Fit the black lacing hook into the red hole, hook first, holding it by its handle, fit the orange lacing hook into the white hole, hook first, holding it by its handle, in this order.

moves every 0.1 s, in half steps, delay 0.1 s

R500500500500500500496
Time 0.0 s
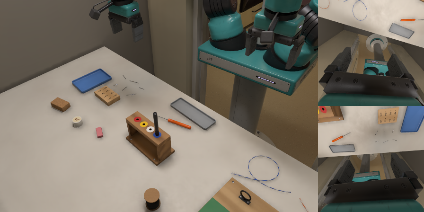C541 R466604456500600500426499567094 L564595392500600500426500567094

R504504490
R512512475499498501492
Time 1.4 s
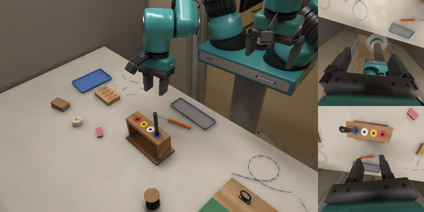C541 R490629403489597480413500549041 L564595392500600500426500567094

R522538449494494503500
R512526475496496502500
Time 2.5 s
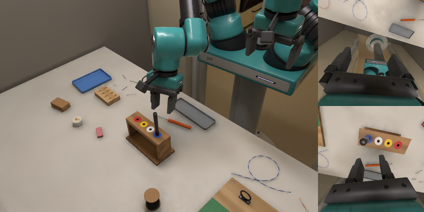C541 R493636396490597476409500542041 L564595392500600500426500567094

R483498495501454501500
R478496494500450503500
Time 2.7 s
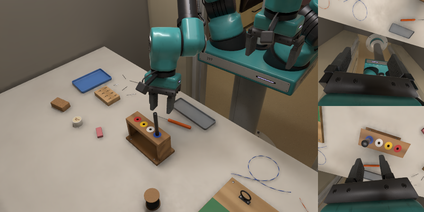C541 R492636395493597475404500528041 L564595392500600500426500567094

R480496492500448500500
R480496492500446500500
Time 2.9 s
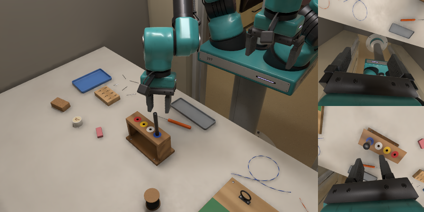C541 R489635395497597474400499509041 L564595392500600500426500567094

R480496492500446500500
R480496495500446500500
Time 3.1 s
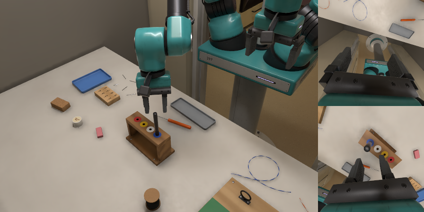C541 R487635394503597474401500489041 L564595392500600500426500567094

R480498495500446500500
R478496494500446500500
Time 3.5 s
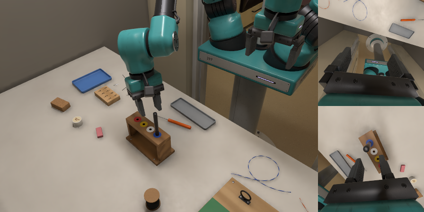C541 R482634393513597478413500450041 L564595392500600500426500567094

R487512496499466501500
R491514498500480500500
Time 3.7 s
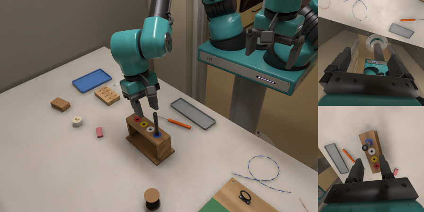C541 R481635392515597480422499437041 L564595392500600500426500567094

R497512500500492500500
R499508501500498500500
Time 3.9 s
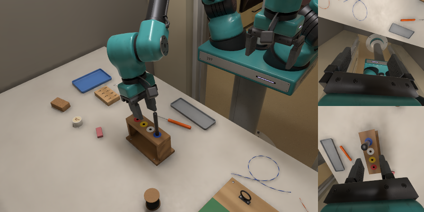C541 R480637392516597481426499433041 L564595392500600500426500567094

R499504501
R500504500
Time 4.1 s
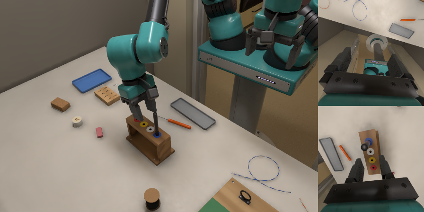C541 R480637392517597481426499432041 L563595392500600500426500567094

hold
hold
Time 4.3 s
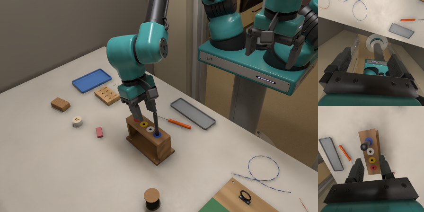C541 R480638392517597481426499432041 L564595392500600500426500567094

hold
R512506487500500500493
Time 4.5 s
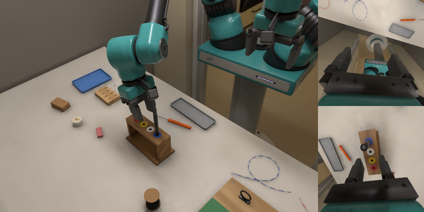C541 R480638392517597481426499432041 L564595392500600500426500567094

R524510473
R531514469499500499494
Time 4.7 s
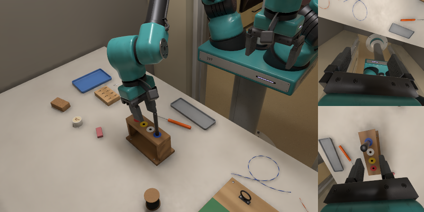C541 R482639390517597481426500432034 L564595392500600500426500567094

R531512469499500499495
R527510470
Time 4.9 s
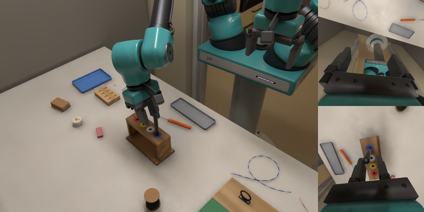C541 R485640387517597481426500432029 L564595392500600500426500567094

R520506478
R509504490
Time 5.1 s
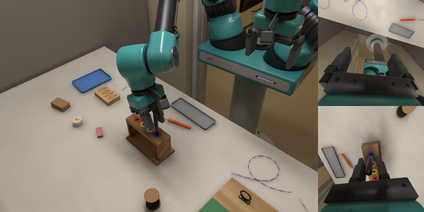C541 R488641384517597481426500432029 L564595392500600500426500567094

hold
hold
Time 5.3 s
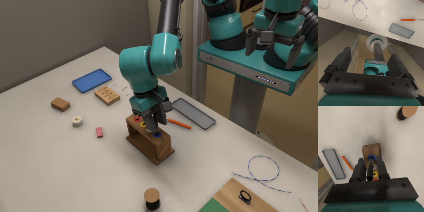C541 R489641383517597481426500432029 L563595392500600500426500567094

R500498500500500500493
hold
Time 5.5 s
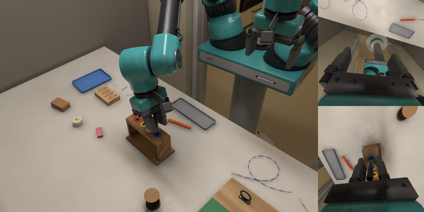C541 R489641383517597481426500432029 L563595392500600500426500567094

hold
R500500500499500501493
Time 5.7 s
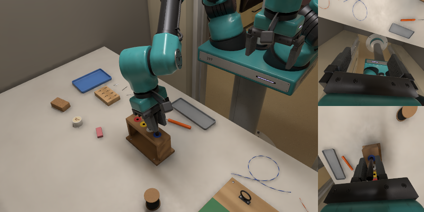C541 R489641383517597481426500432022 L564595392500600500426500567094

hold
R500500500500500500494
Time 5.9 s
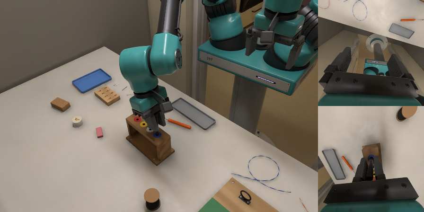C541 R489641383517597480426499432015 L564595392500600500426500567094

hold
R500502500500500500496
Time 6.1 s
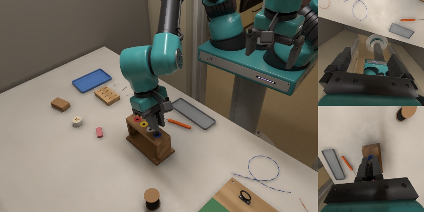C541 R489641383517597480426499432012 L564595392500600500426500567094

hold
R500502500500500500496
R500498500
R500486500
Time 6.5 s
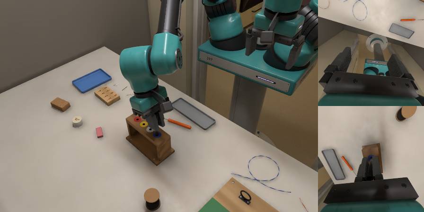C541 R489641383517597480426499432011 L564595392500600500426500567094

R500472500
R499468499
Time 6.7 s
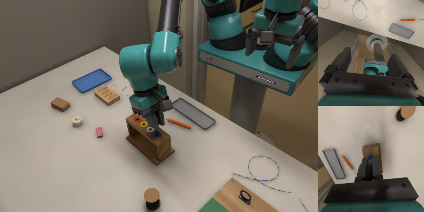C541 R489638383517597480426499432011 L564595392500600500426500567094

R497470500
R499480501
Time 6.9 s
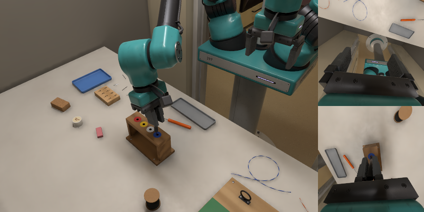C541 R488635383517597480426499432011 L564595392500600500426500567094

R500490500
hold
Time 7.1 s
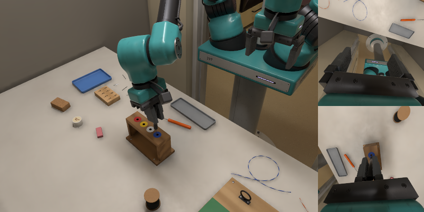C541 R488634383517597480426499432011 L564595392500600500426500567094

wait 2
R499498501
R500490503
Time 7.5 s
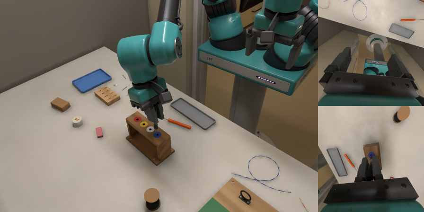C541 R488634383517597480426499432011 L564595392500600500426500567094

R501466501
R500446500
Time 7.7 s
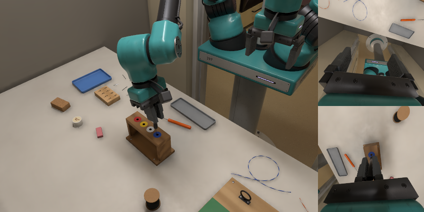C541 R488632383517597480426499432011 L563595392500600500426500567094

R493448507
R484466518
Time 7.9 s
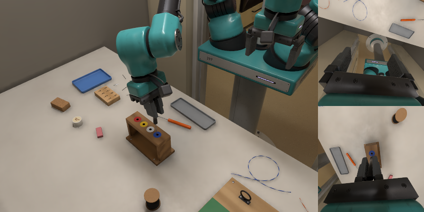C541 R488625384517597480426499432011 L564595392500600500426500567094

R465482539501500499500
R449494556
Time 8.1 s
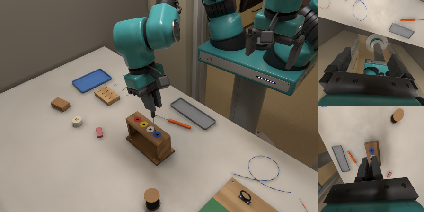C541 R486622386517597480426499432011 L564595392500600500426500567094

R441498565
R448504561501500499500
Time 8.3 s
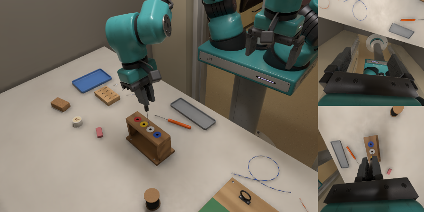C541 R480622393517597481426500432011 L563595392500600500426500567094

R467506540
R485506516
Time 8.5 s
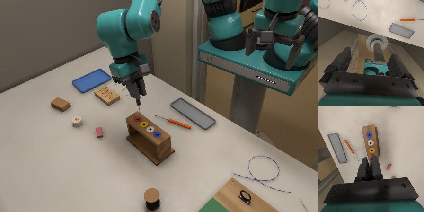C541 R474623399518597481426500433011 L564595392500600500426500567094

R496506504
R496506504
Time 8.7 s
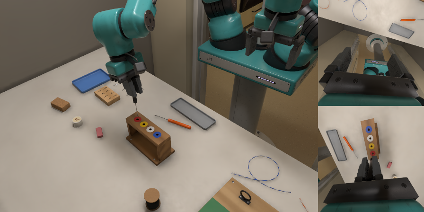C541 R473623400518597481426500432011 L564595392500600500426500567094

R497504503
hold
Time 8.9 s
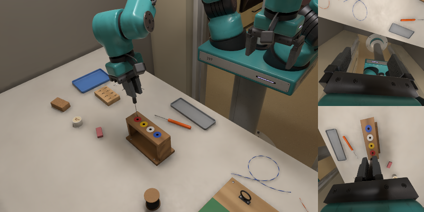C541 R473624401518597481426500432011 L563595392500600500426500567094

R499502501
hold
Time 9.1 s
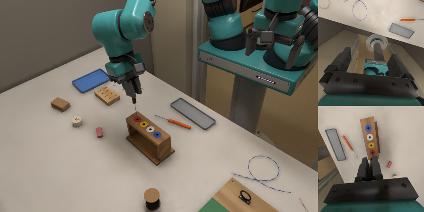C541 R473624401518597481426500432011 L563595392500600500426500567094

hold
hold
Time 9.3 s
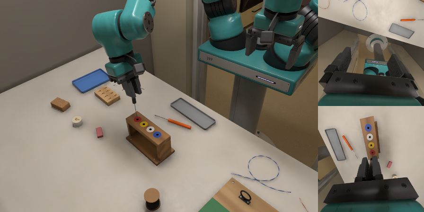C541 R473624401518597481426500432011 L564595392500600500426500567094

R500502500
R499506499
R499510499
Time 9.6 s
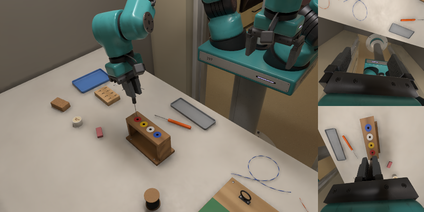C541 R473625401518597481426500432011 L564595392500600500426500567094

R499512499
R500512500
